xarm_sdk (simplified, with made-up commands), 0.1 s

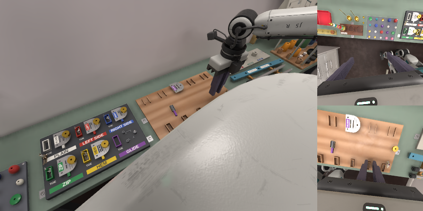R 290 -506 60, 0 1 -100, -21 -98 0, 19. L 357 421 304, 0 0 -100, 0 -100 0, 128. Base. Head -42 52. Camera 126 -50 511, 46 -41 -79, -67 -74 0
right.set_servo_cartesian([289.9, -505.7, 59.8, -179.7, 0.1, -12.0])
right.set_gripper_position(123)
left.set_servo_cartesian([357.2, 420.7, 304.0, 179.9, -0.1, 0.1])
left.set_gripper_position(850)
base.move(0.0, 0.0, 0.0)
head.move(-42.1, 52.1)

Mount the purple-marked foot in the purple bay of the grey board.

right.set_servo_cartesian([275.6, -558.7, 50.8, -180.4, 0.0, -4.0])
left.set_servo_cartesian([357.1, 420.7, 304.1, 180.0, -0.1, 0.1])
